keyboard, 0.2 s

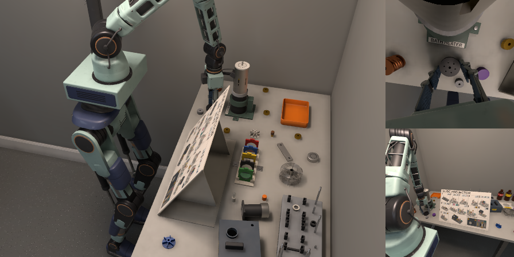R 84 1088 1374, 1 100 1, 18 0 -98, 57. Base. Camera 1109, 0 66 75, 100 0 0

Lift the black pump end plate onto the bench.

> x9
